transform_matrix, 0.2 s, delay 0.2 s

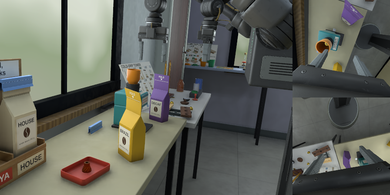R 300 -104 306, 0 0 -100, 0 100 0, 110. L 497 48 296, 0 0 -100, -100 -2 0, 80. Base. Camera 190 1073 364, 29 -93 -21, -95 -31 7
right matrix: -1.000 0.002 -0.001 0.300 0.002 1.000 0.002 -0.104 0.001 0.002 -1.000 0.306; gripper: 0.110
left matrix: 0.023 -1.000 -0.002 0.497 -1.000 -0.023 0.001 0.048 -0.001 0.002 -1.000 0.296; gripper: 0.080
base: 0.000 0.000 0.000

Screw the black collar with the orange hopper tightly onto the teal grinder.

done
